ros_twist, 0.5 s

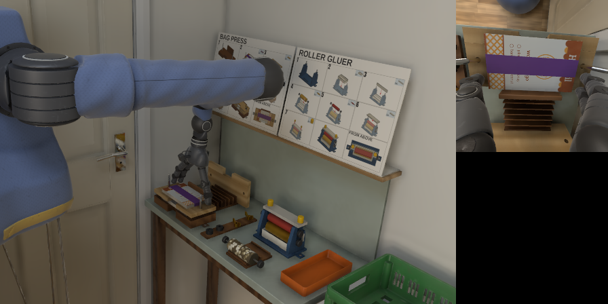R 768 -5 78, -10 6 -99, 21 98 4, 152, tips 0 -102 171, 15 101 172, -15 100 172. Base. Camera -421 -1088 837, 74 57 -35, 63 -78 5

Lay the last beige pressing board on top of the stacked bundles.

twist: {linear: {x: 0.043, y: 0.010, z: 0.148}, angular: {x: -0.06, y: -0.10, z: 0.00}}
gripper: {position: 0.152}
thumb: {thumb_x: 0.000, thumb_y: 0.028, thumb_z: 0.012}
index: {index_x: 0.000, index_y: -0.032, index_z: 0.013}
middle: {middle_x: 0.000, middle_y: -0.031, middle_z: 0.013}
cmd_vel: {linear: {x: 0.000, y: 0.000}, angular: {z: 0.000}}
